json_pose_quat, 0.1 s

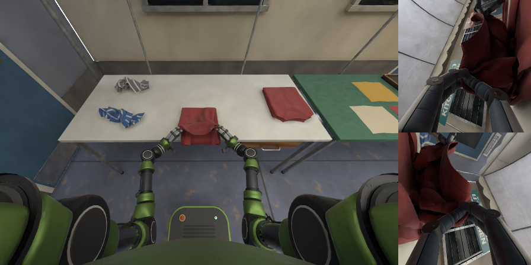R 578 -115 879, 55 70 46, -49 -18 85, 0, tips 0 -6 145, 12 -2 145, -12 7 147. L 570 115 878, 56 -69 46, 49 -17 -86, 0, tips 0 6 145, 12 -1 146, -12 -6 147. Base. Head 0 55. Camera 104 0 1518, 57 0 -82, 0 -100 0
{"right": {"position": [0.578, -0.115, 0.879], "rotation": [0.389, 0.101, 0.510, 0.760], "gripper": 0.000, "thumb": [0.000, -0.006, 0.145], "index": [0.012, -0.002, 0.145], "middle": [-0.012, 0.007, 0.147]}, "left": {"position": [0.570, 0.115, 0.878], "rotation": [0.393, -0.105, 0.510, -0.758], "gripper": 0.000, "thumb": [0.000, 0.006, 0.145], "index": [0.012, -0.001, 0.146], "middle": [-0.012, -0.006, 0.147]}, "base": [0.000, 0.000, 0.000], "head": [0.000, 0.960]}

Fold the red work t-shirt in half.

{"right": {"position": [0.573, -0.122, 0.871], "rotation": [0.371, 0.128, 0.524, 0.756], "thumb": [0.000, 0.010, 0.137], "index": [0.012, -0.010, 0.141], "middle": [-0.012, -0.007, 0.141]}, "left": {"position": [0.564, 0.115, 0.870], "rotation": [0.375, -0.132, 0.524, -0.754], "thumb": [0.000, -0.025, 0.124], "index": [0.012, 0.021, 0.132], "middle": [-0.012, 0.021, 0.131]}, "head": [-0.001, 0.957]}
